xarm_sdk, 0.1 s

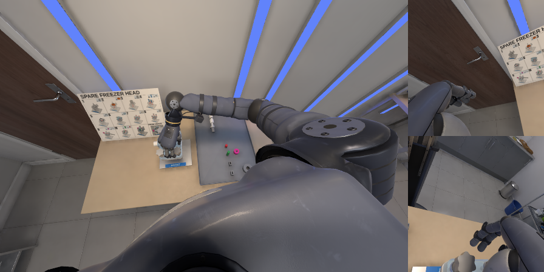R 374 -33 217, 0 0 -100, -64 77 0, 46, tips 15 16 124, 24 77 125, 6 77 125, -10 40 66, -22 39 59. L 414 448 536, 0 0 -100, -100 0 0, 96, tips 15 12 123, 21 -106 124, 4 -106 125, -13 -107 122, -28 -104 102. Base. Head -29 62. Camera 106 -31 791, 41 -22 -89, -48 -88 0
right.set_servo_cartesian([373.8, -32.9, 217.0, -180.0, 0.2, -140.1])
right.set_gripper_position(405)
right.move_thumb(15.0, 16.5, 124.5)
right.move_index(23.9, 77.2, 125.3)
right.move_middle(6.3, 77.3, 125.1)
right.move_ring(-9.9, 40.2, 65.8)
right.move_little(-21.5, 39.5, 59.3)
left.set_servo_cartesian([414.0, 448.3, 536.0, 180.0, 0.0, -90.0])
left.set_gripper_position(850)
left.move_thumb(15.0, 12.0, 123.1)
left.move_index(21.1, -105.6, 124.2)
left.move_middle(4.0, -106.2, 125.3)
left.move_ring(-12.6, -106.9, 121.5)
left.move_little(-28.2, -104.4, 102.2)
base.move(0.0, 0.0, 0.0)
head.move(-28.8, 62.4)

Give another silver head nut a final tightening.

right.set_servo_cartesian([373.5, -31.4, 205.9, -180.0, 0.2, -140.2])
right.set_gripper_position(377)
right.move_thumb(15.0, 19.5, 124.5)
right.move_index(23.9, 74.2, 125.3)
right.move_middle(6.3, 74.3, 125.1)
right.move_ring(-10.0, 40.4, 65.3)
right.move_little(-21.3, 39.5, 59.4)
left.set_servo_cartesian([414.2, 448.6, 535.8, 180.0, 0.0, -90.0])
